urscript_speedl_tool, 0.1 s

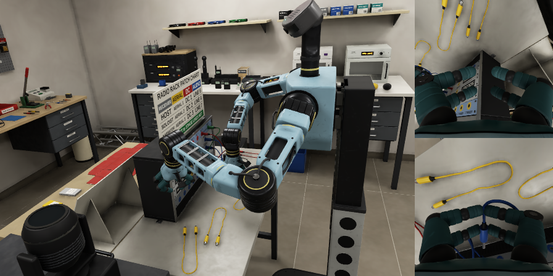R 60 720 1207, -1 100 1, -70 0 -72, 0, tips 19 -7 107, 19 7 107, -19 12 108, -19 -12 107. L -165 570 943, -14 92 36, -93 0 -36, 21, tips 19 18 109, 19 -19 109, -19 -19 109, -19 19 109. Base. Camera 1607, -3 38 92, 100 8 0

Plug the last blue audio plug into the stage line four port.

speedl(in_tool([-0.012, -0.137, -0.065, 0.01, 0.00, 1.46]), a=5) # right
rq_move(254) # right
set_thumb([0.000, 0.000, 0.000]) # right
set_index([0.000, 0.000, 0.000]) # right
set_middle([0.000, 0.000, 0.000]) # right
set_ring([0.000, 0.000, 0.000]) # right
speedl(in_tool([0.000, 0.000, 0.000, 0.00, 0.00, 0.00]), a=5) # left
rq_move(207) # left
set_thumb([0.000, 0.000, 0.000]) # left
set_index([0.000, 0.000, 0.000]) # left
set_middle([0.000, 0.000, 0.000]) # left
set_ring([0.000, 0.000, 0.000]) # left
set_base([0.000, 0.000, 0.00])
